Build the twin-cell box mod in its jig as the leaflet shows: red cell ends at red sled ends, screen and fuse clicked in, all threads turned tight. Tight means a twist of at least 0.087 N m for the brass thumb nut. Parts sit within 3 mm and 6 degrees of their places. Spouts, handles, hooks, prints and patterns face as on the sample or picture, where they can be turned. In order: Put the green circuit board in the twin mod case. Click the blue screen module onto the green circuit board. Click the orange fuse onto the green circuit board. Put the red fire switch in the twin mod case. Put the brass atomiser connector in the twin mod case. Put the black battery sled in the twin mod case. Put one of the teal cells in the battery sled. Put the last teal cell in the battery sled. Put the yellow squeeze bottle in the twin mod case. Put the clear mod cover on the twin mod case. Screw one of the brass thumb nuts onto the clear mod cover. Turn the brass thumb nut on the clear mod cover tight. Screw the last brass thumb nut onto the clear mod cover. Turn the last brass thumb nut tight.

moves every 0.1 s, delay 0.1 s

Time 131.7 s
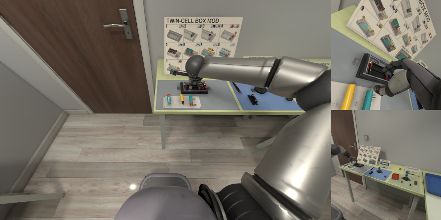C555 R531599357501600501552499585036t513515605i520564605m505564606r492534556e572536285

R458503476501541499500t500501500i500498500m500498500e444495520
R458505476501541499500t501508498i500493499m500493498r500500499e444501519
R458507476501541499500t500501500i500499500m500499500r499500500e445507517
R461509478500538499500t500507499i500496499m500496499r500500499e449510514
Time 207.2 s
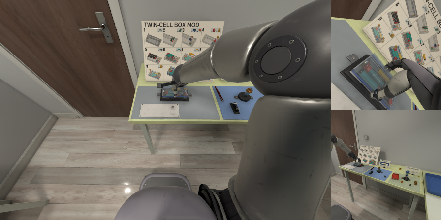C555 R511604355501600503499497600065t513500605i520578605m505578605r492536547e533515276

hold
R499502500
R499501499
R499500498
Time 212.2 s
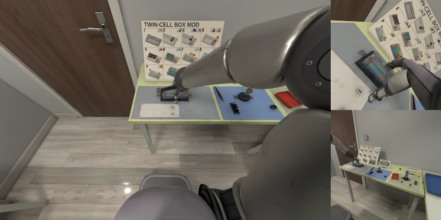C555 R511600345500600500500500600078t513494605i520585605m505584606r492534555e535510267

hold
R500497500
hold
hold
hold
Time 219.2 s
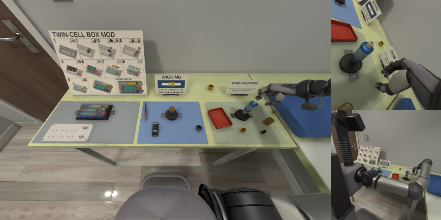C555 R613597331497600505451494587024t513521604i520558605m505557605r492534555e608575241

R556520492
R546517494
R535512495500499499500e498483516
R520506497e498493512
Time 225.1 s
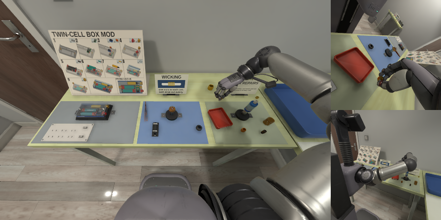C555 R560595336496600499403496475006t512527605i521547606m505545605r492536547e595550271

R436495507500467500500
R437495507500468500500
R440496506500470501500
R450497505500475501500
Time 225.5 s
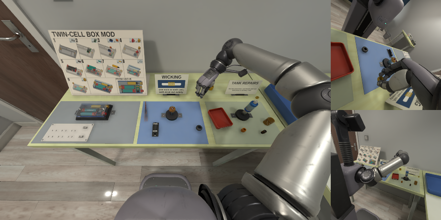C555 R538594338497600497420496440006t512527605i521547606m505545605r492536547e581546285

R462498503500481501500
R479498501
R490498500
hold
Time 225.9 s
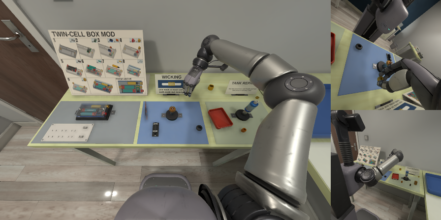C555 R526593340496600496434495425006t512527605i521547606m505545605r492536547e569546293

hold
hold
B500502500
B499508500
B498518500
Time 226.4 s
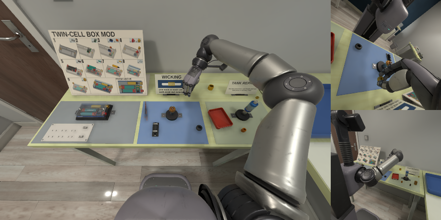C555 R526593340496600496434495425006t512527605i521547606m505545605r492536547e568545293

R497499499500499499500 B496528500
B495537500
B494545500
B493552499
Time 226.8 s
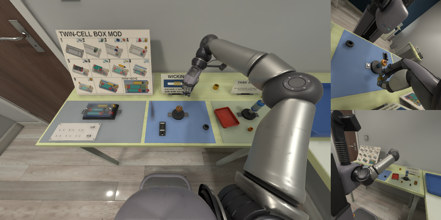C555 R525593340497600496435495424006t512527605i521547606m505545605r492536547e568545293

B492558499
B492564500
B492568500
R499499499 B491571500
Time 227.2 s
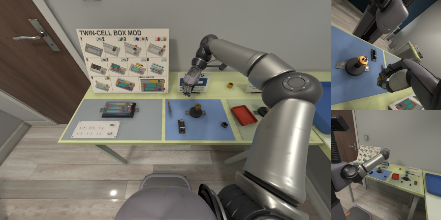C555 R525593340497600496435495424006t512527605i521547606m505545605r492536547e568545294

B490573499
B490574499
B491573499
B491571500
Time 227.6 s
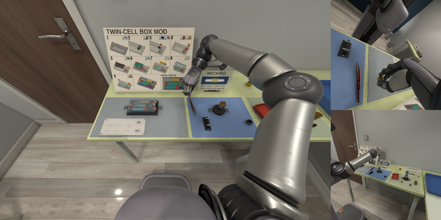C555 R526593340497600496435495424006t512527605i521547606m505545605r492536547e568545294

B491567500
Ri498492497 B492562500
B493556500
B494550500
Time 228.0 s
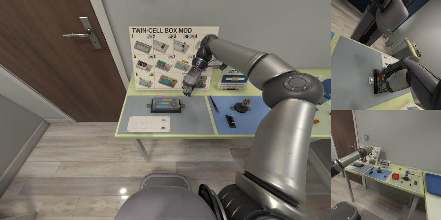C555 R526593340497600496435495424006t512527605i521546606m505545605r492536547e569545294

B494543500
B495534499
B497525500
B498515500
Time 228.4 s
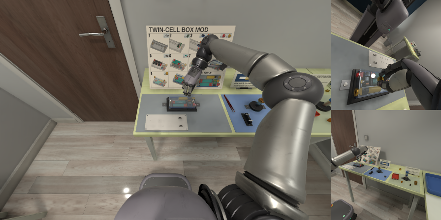C555 R526593340497600496435495424006t512527605i521546606m505545605r492536547e569545293

hold
hold
hold
hold
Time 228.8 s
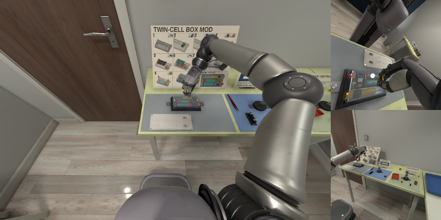C555 R526593340497600496435495424006t512527605i521546606m505545605r492536547e569545294

hold
hold
hold
R490502499
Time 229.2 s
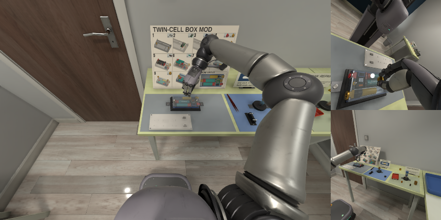C555 R526593340497600496435495424006t512527605i521546606m505545605r492536547e568545293

R479504499
R464508498500499500500
R456511498
R460514498
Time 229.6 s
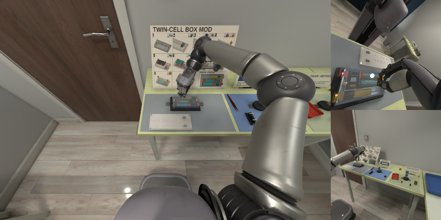C555 R518595339497600496435495424006t512527605i521546606m505545605r492536547e566546295

R471514499
R485510499
R493504499
hold
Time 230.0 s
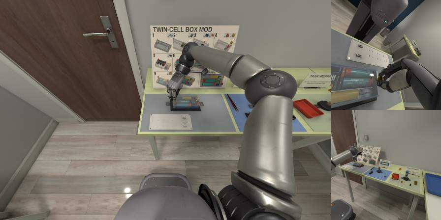C555 R509600339497600496435495424006t512527605i521546606m505545605r492536547e560547298

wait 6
R500499499
Rt503512497
hold
hold
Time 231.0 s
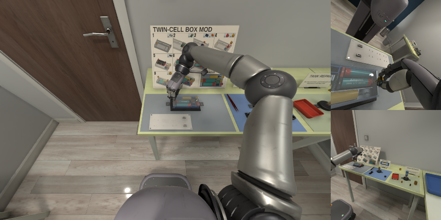C555 R509600339497600496435495424006t512527605i521546606m505545605r492536547e560547298

R501501500t502508497i498494497m500498498
R502502500
R503503500m500498499
R502503500t501509498
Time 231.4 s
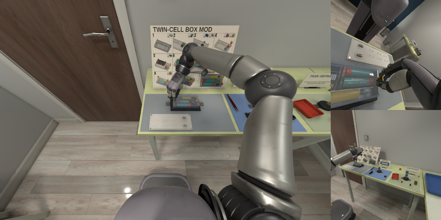C555 R510600339497600496435495424007t512526605i520546605m505545604r492536547e560547298

R500502500
R498501500
R497500499
hold
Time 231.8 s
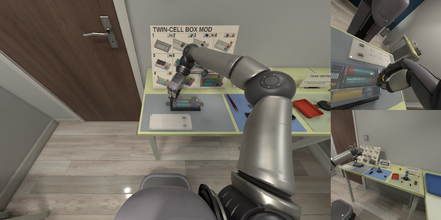C555 R510601339497600496435495424007t512526605i520546605m505545605r492536547e560548298

R499501498
R500501498
hold
R501501499
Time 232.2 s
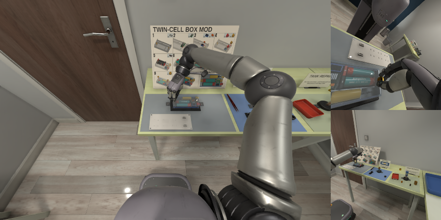C555 R510601339496600496435495424007t512526605i520546605m505545605r492536547e560548298

Rt502511497m500497499
R500501499t502512496i498493498m500496498
Rt502513496
hold
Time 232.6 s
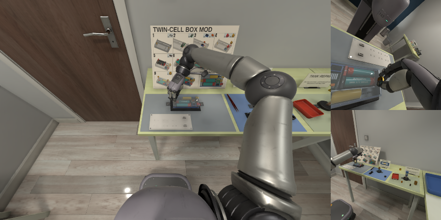C555 R510601339496600496435495424006t512527605i520546605m505546605r492536547e561548298

Rt502512497
hold
hold
R500500500
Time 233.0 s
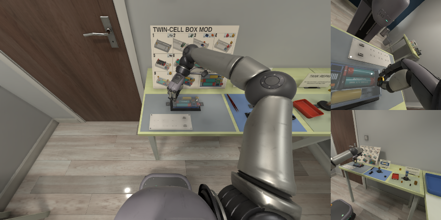C555 R510601339496600496435495424006t511527605i520546606m505546605r492536547e561548298

hold
hold
R500500500
R499500500
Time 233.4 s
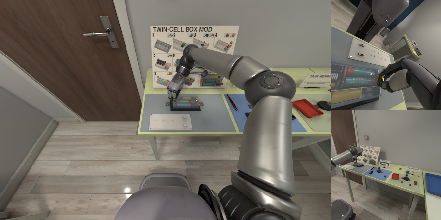C555 R510601339497600496435495424006t511527605i520546606m505546605r492536547e561548298

hold
R498500499
hold
R498500498
